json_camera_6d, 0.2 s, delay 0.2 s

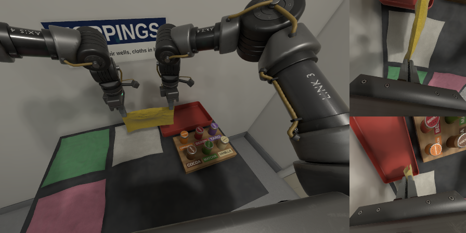R -19 -48 574, 0 68 73, 23 71 -66, 3. L -235 -13 540, -1 68 73, 23 71 -66, 3. Base. Head -9 46. Camera 569, 0 -70 -72
{"right": {"position": [-0.019, -0.048, 0.574], "rotation": [0.973, -0.165, 0.160, 0.229, 0.714, -0.661], "gripper": 0.003}, "left": {"position": [-0.235, -0.013, 0.540], "rotation": [0.973, -0.164, 0.164, 0.232, 0.713, -0.661], "gripper": 0.003}, "base": [0.000, 0.000, 0.000], "head": [-0.151, 0.800]}

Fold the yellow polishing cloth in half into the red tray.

{"right": {"position": [0.024, -0.072, 0.595], "rotation": [0.969, -0.175, 0.177, 0.246, 0.762, -0.598], "gripper": 0.004}, "left": {"position": [-0.191, -0.032, 0.557], "rotation": [0.969, -0.173, 0.177, 0.246, 0.765, -0.596], "gripper": 0.000}, "base": [0.000, 0.000, 0.000], "head": [-0.151, 0.800]}
